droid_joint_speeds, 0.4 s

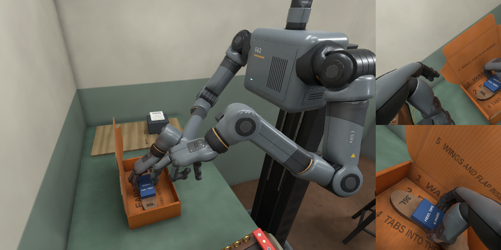R joints 27 17 -54 81 -1 -64 63, 585 -23 900, -1 0 -100, 100 -1 -1, 50, tips 17 13 124, 27 80 125, 6 80 125, -14 43 57. L joints -1 21 -14 132 11 -76 22, 522 193 1112, 20 -12 -97, -97 9 -21, 96, tips 16 13 122, 29 -105 124, 6 -107 124, -13 -40 67. Torso joints 827. Base. Camera 642 586 1495, -31 -82 -48, -94 34 2

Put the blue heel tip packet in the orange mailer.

[0.00, 0.00, 0.00, 0.01, 0.00, -0.01, 0.00, 0.41, -0.004, -0.018, 0.000, 0.000, 0.012, 0.000, 0.000, 0.012, 0.001, 0.000, -0.005, 0.000, 0.00, 0.00, 0.00, 0.00, 0.00, 0.00, 0.00, 0.00, 0.000, 0.000, 0.000, 0.000, 0.000, 0.000, 0.000, 0.000, 0.000, 0.000, 0.000, 0.000, 0.000, 0.000, 0.000, 0.000]
